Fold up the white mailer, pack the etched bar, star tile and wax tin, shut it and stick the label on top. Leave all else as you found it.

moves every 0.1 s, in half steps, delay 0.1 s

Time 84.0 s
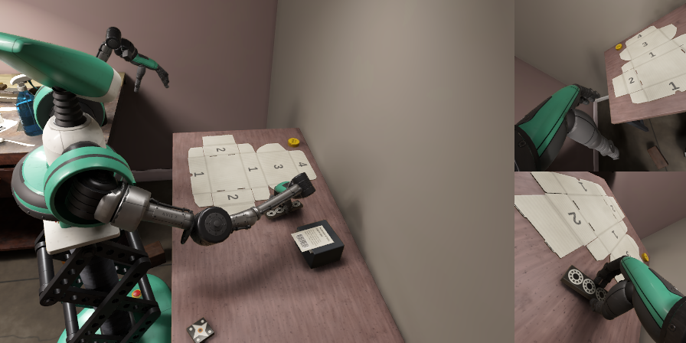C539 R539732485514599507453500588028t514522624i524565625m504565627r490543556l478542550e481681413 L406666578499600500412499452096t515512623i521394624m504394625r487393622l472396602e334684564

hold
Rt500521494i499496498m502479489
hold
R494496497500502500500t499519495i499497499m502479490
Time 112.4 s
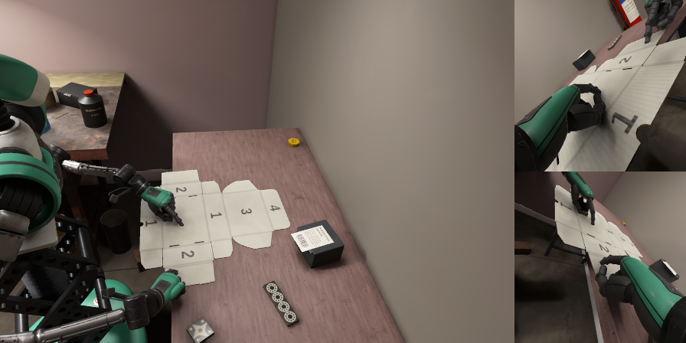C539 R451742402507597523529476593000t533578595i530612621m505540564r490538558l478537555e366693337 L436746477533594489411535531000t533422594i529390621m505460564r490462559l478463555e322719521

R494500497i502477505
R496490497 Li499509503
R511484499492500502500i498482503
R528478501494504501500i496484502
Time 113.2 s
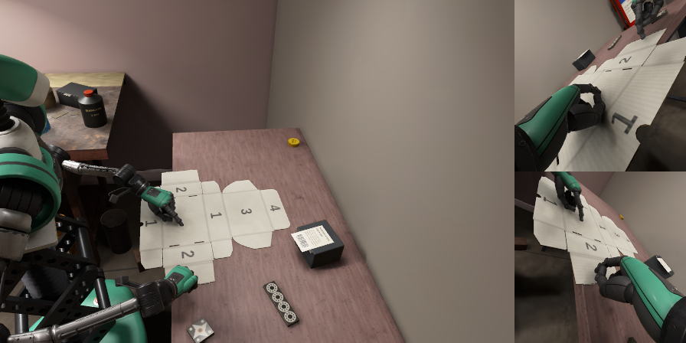C539 R462737402506598516535483592000t532577595i532592626m505540564r490538558l478537555e376691335 L436745476533594489411535531000t533422594i528390621m505460564r490462559l478463555e322719521

R586496515496514502500i497513497
R579504516498512501500i498511497
R562514514497508499500 Li500508503
R542522511
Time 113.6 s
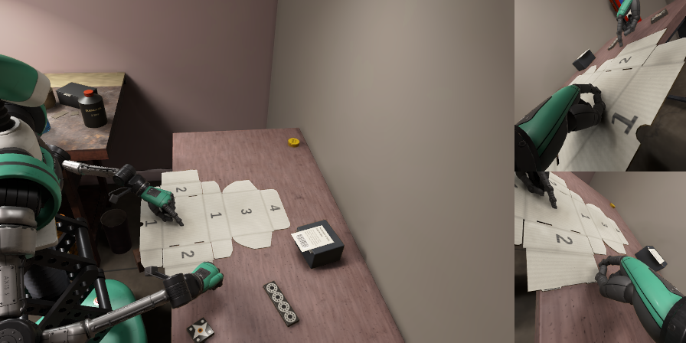C539 R479737405506599513543485589000t532578594i529608622m505540564r490538558l478537555e393688336 L436745476533594489411535531000t533422594i528390621m505460564r490462559l478463555e322719521

R522524506i500501499
R508520502 Li500508502
R503512501
hold
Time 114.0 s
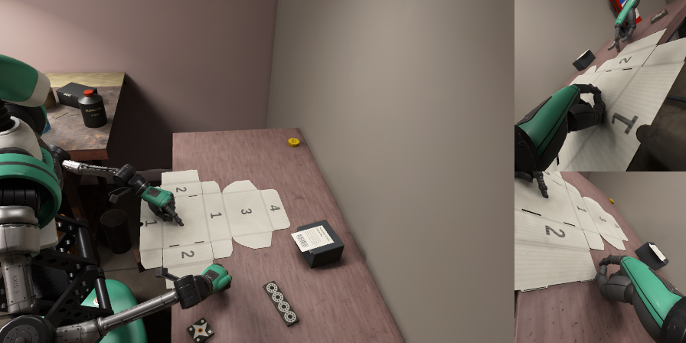C539 R483741406507599513544486589000t532578594i529610621m505540564r490538558l478537555e398688339 L436745476533594489411535531000t533422594i529390622m505460564r490462559l478463555e322719521

R500502500
hold
Ri500499501
R500502500
R500504500i500499501
R496504500
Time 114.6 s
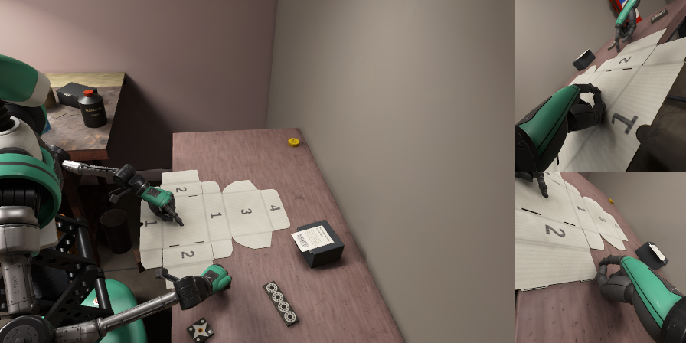C539 R483741406507599513544485589000t532578594i529610621m505540564r490538558l478537555e398689339 L436745476533594489411535531000t533422594i529390621m505460564r490462559l478463555e322719521

R492504498
R485504497i501499500
R478504494i501499500 Li501508503
R476504493
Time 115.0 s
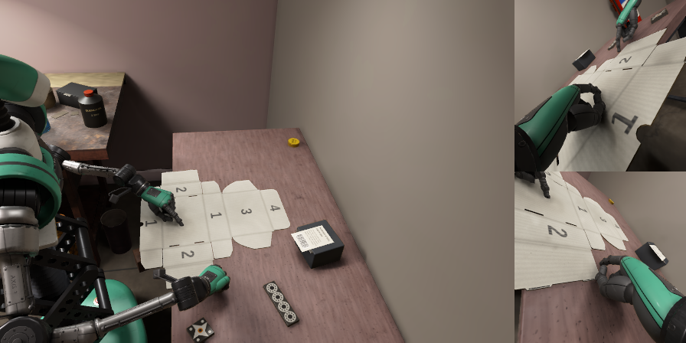C539 R481741406507599513544485589000t532578594i529611621m505540564r490538558l478537555e396689338 L436745476533594489411535531000t533422594i529390621m505460564r490462559l478463555e322719521

R476504493i500497501
R479502495
R484504495i501496502
Ri502495502 Li499507502
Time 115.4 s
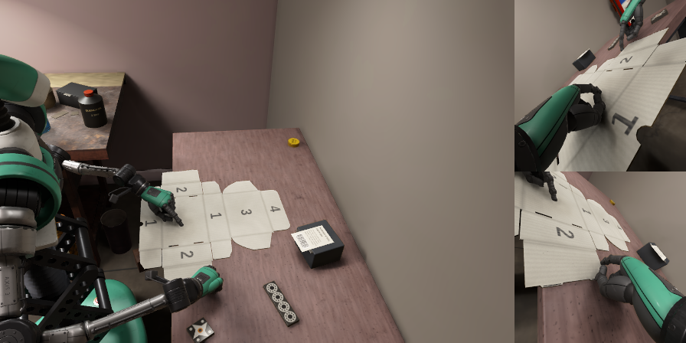C539 R477741405507599513544485589000t532578594i528612620m505540564r490538558l478537555e391689337 L436745476533594489411535531000t533422594i530391622m505460564r490462559l478463555e322719521

R496504500
hold
Ri503494502 Li498506502
R498502501i503493502
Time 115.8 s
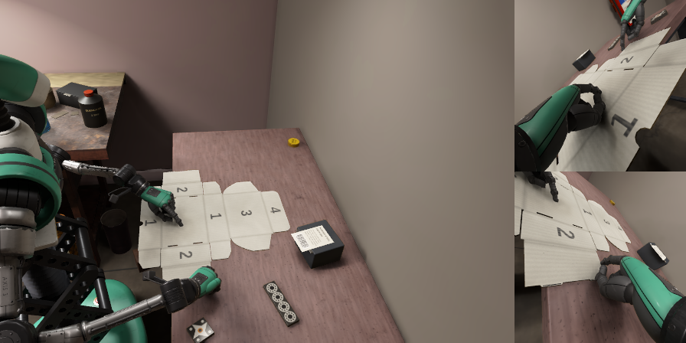C539 R476741404507599513544485588000t532578594i527612621m505540564r490538558l478537555e390689337 L436745476533594488411535531000t533422594i530391622m505460564r490462559l478463555e322719521

R506490503 L500512500502500504500
R516476509i503494502 Li499505502
R534460516502502499500 L501514502501500497500
R549452523507506496500i500502500 L501516502498498492500
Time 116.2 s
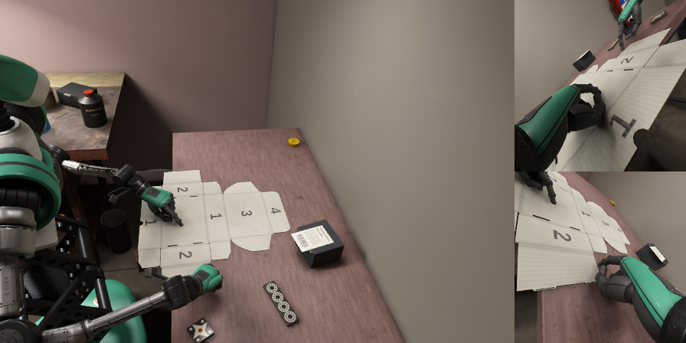C539 R477738406507599513544485589000t532578594i530606623m505540564r490538558l478537555e392689337 L436745476534593488412536531000t533422594i529391622m505460564r490462559l478463555e321719521

R557464526514514492500i499504499 L501516502495498487500
R559480525520520487500 L500516500495498482500i499504502
R558500528522520486500i499502499 L502516499494498481500t500501501i499503501
R558510532522518486500 L502516499494498481500
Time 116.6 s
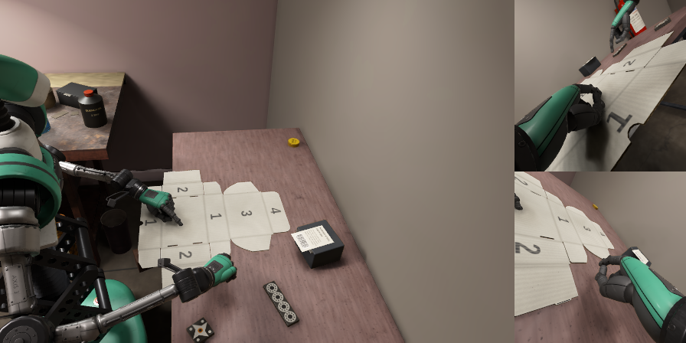C539 R489732411515596522552473581000t532578594i529609622m505540564r490538558l478537555e398690339 L437747476545588485417548528000t533420592i529393623m505460564r490462559l478463555e317719520

R557528538517510489500 L504516500494498481500t500504504i499503501
R553544544511502492500 L504516500494498481500t500504505i499501500
R546550552506492494500 L506516499494498481500t500505505
R541544560505484497500 L506516499495498482500t500505505m500500501
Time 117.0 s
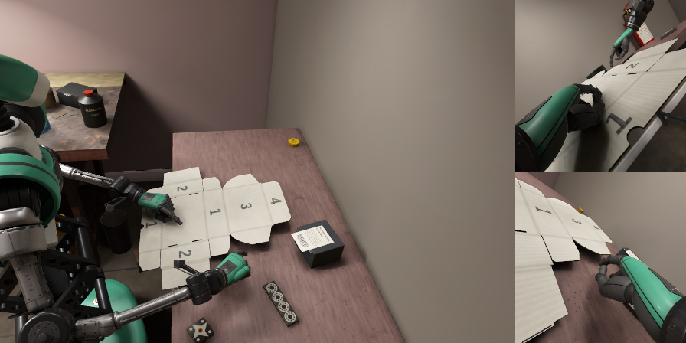C539 R500738419522592531553462575000t532578594i529610621m505540564r490538558l478537555e402698348 L438747475558579480425561525000t533420592i528394623m505460563r490462559l478463555e313719519

R533528566505478497500 L506516499498498488500t500505505i500499499
R525514571507476496500 Lt500505505i500498499
R520506571509476495500 Lt500505506
R516502567512476493500 L504512500501500502500
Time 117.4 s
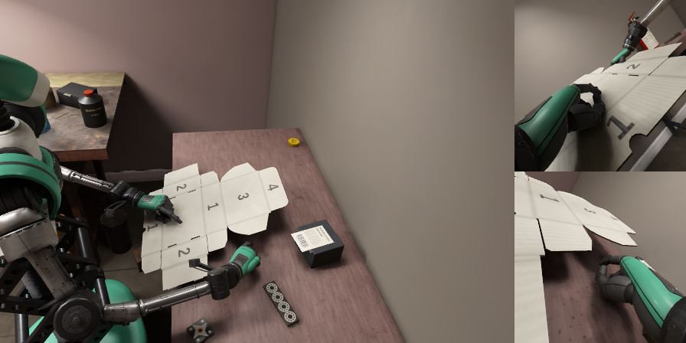C539 R506742432519590538541457581000t532578594i529610621m505540564r490538558l478537555e412703362 L438748475564574479430568523000t532421593i529391621m505460564r490462559l478463555e312720518

R512498560519478492500
R508494553525480491500 Li499501501
R508492548529480491500 Lt500505506
R504492546531482490500
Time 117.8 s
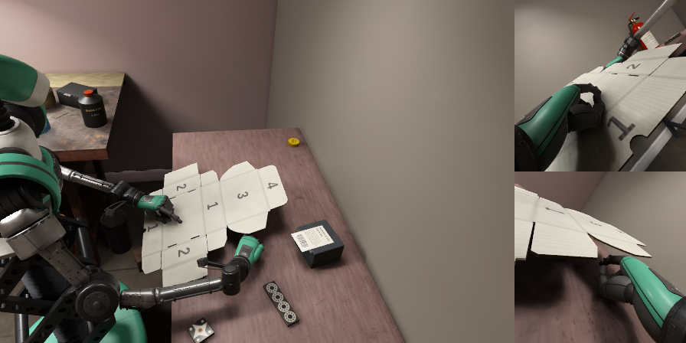C539 R508741444517583554525444579000t532578594i529610621m505540564r490538558l478537555e418706375 L438748475564573479430568523000t532421594i529390621m505460564r490462559l478463555e312720518

R504494537526486493500 Lt501506506i500501501
R504498528518490495500
R503498514
hold
